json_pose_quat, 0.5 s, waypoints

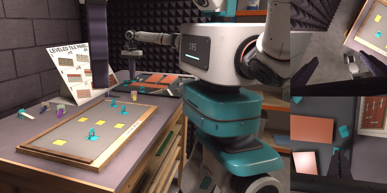R 205 -734 946, 0 0 -100, 75 -66 0, 3. L 458 267 1193, 0 0 -100, 0 -100 0, 128. Base. Camera 475 686 1277, -23 -92 -31, -97 24 -1
{"right": {"position": [0.205, -0.734, 0.946], "rotation": [0.002, -0.912, -0.411, -0.001], "gripper": 0.003}, "left": {"position": [0.458, 0.267, 1.193], "rotation": [0.000, 1.000, 0.001, 0.000], "gripper": 0.128}, "base": [0.000, 0.000, 0.000]}

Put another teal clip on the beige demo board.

{"right": {"position": [0.206, -0.731, 1.002], "gripper": 0.000}}
